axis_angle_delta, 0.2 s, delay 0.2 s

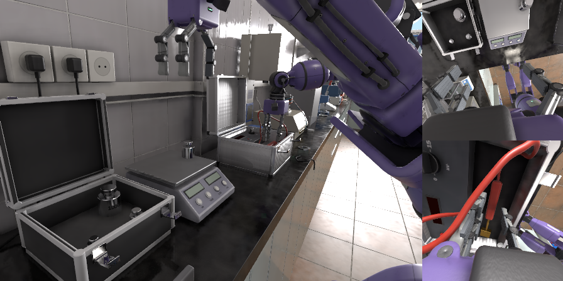R 483 -362 129, 1 0 -100, -100 0 -1, 39. L 514 215 383, 0 0 -100, 0 -100 0, 128. Camera 179 680 390, 50 -83 -27, -85 -52 4

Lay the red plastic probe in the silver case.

right position: -2.1 1.6 9.0; rotation: 0.08 0.58 0.81 0.5; gripper: 7.9
left position: 0.0 0.0 0.0
